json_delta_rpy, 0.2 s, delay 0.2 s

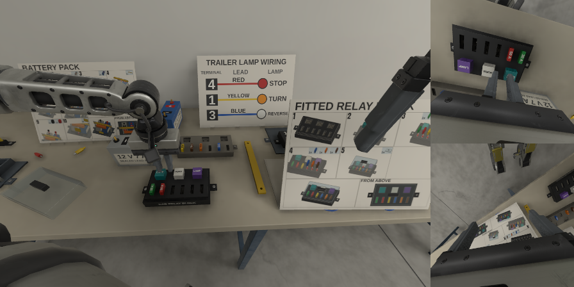R 308 -147 326, 0 0 -100, 0 100 0, 110. L 339 265 89, 0 0 -100, -39 92 0, 19. Base. Camera 118 29 448, 69 26 -68, 35 -94 0

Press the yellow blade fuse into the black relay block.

{"left": {"position": {"x": 41.4, "y": 8.2, "z": -0.3}}}
